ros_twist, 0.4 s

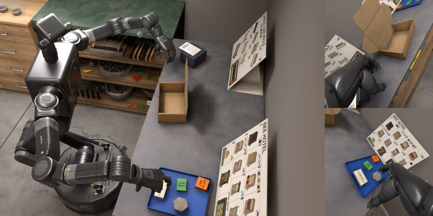R 500 -542 145, 0 0 -100, 97 26 0, 96, tips 16 -12 123, 24 106 124, 6 106 125, -10 40 66, -22 39 60. L 526 234 136, 0 0 -100, -76 65 0, 44, tips 15 -17 124, 21 -76 126, 4 -77 125, -12 -77 122, -28 -79 109. Base. Camera 573 -1115 1250, -3 66 -75, 100 3 -2

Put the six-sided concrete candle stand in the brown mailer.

right_twist: {linear: {x: 0.158, y: -0.020, z: -0.100}, angular: {x: -0.08, y: -0.02, z: -0.10}}
right_gripper: {position: 0.082}
right_thumb: {thumb_x: 0.000, thumb_y: 0.025, thumb_z: 0.001}
right_index: {index_x: 0.000, index_y: -0.026, index_z: 0.004}
right_middle: {middle_x: 0.000, middle_y: -0.034, middle_z: 0.000}
right_ring: {ring_x: 0.000, ring_y: 0.000, ring_z: 0.000}
right_little: {little_x: 0.000, little_y: 0.000, little_z: 0.000}
left_twist: {linear: {x: 0.000, y: 0.000, z: 0.000}, angular: {x: 0.00, y: 0.00, z: 0.00}}
left_gripper: {position: 0.044}
left_thumb: {thumb_x: 0.000, thumb_y: 0.000, thumb_z: 0.000}
left_index: {index_x: 0.000, index_y: 0.000, index_z: 0.000}
left_middle: {middle_x: 0.000, middle_y: 0.000, middle_z: 0.000}
left_ring: {ring_x: 0.000, ring_y: 0.000, ring_z: 0.000}
left_little: {little_x: 0.000, little_y: 0.000, little_z: 0.000}
cmd_vel: {linear: {x: 0.000, y: 0.000}, angular: {z: 0.000}}
